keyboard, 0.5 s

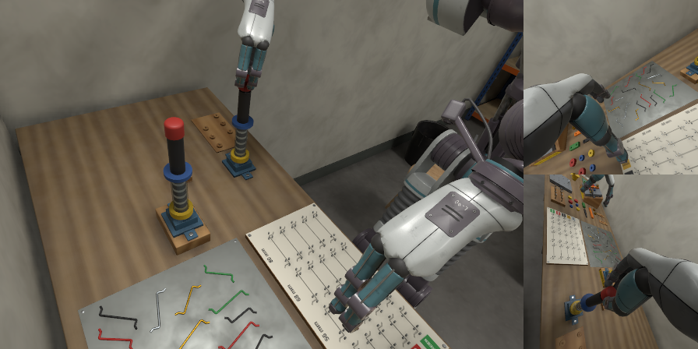R 9 370 695, -14 99 2, -12 0 -99, 22, tips 21 36 153, 34 77 154, 9 80 154. L 202 389 221, 0 100 0, 84 0 55, 119, tips 21 13 152, 30 -130 154, 6 -130 154. Base. Camera 644, 8 69 72, 99 -11 0

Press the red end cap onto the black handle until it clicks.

R> f4 x15
